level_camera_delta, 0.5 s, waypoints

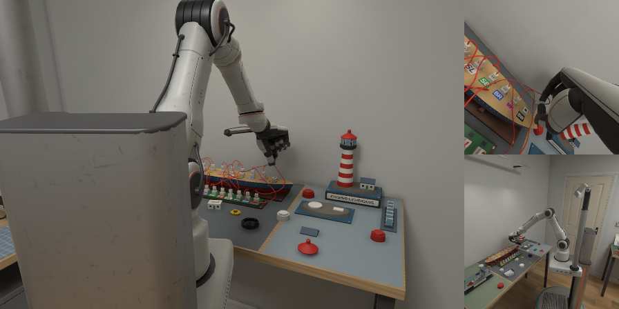R 160 401 1207, 31 95 9, 31 -19 93, 0, tips 24 54 154, 27 77 157, 9 64 88, -14 62 79, -32 59 71. Base. Camera 534, -1 29 96, 100 2 0

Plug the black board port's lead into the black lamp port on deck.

R507515500472520447500t505525486i505476484m500500499r500500500l501501500 B500500500
